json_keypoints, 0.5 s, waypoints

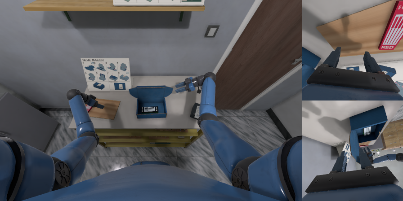R 653 -200 1000, 10 81 -58, -99 12 -1, 39. L 580 420 888, 28 -26 -93, 58 81 -5, 71. Base. Head 0 55. Camera 103 0 1628, 57 0 -82, 0 -100 0
{"right": {"points": [640.9, -296.4, 1070.4, 682.8, -203.3, 1000.6, 624.1, -196.2, 1000.0]}, "left": {"points": [546.4, 451.3, 998.9, 606.3, 457.5, 885.6, 553.3, 383.5, 890.2]}, "base": [0.0, 0.0, 0.000], "head": [0.000, 0.960]}

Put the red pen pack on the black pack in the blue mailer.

{"left": {"points": [542.0, 565.1, 967.8, 605.8, 590.0, 859.3, 573.7, 504.7, 859.0]}, "base": [-0.2, 0.0, 0.000], "head": [0.001, 0.960]}
